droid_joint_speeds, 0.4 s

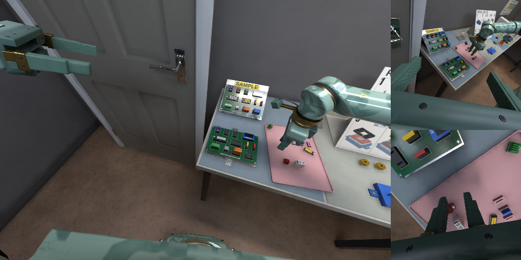R joints 95 55 -101 107 -123 92 -38, 465 -273 73, 0 0 -100, 89 -45 -1, 27. L joints 21 79 11 124 -68 65 -41, 418 247 374, 38 -85 -37, -87 -46 16, 110. Torso joints 308. Base. Camera 152 7 514, 61 6 -79, 10 -100 0

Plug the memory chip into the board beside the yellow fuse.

[-0.02, 0.38, 0.01, -0.35, 0.13, -0.07, -0.42, 0.76, 0.00, 0.00, 0.00, 0.00, 0.00, 0.00, 0.00, 0.00, 0.000, 0.000, 0.000, 0.000]
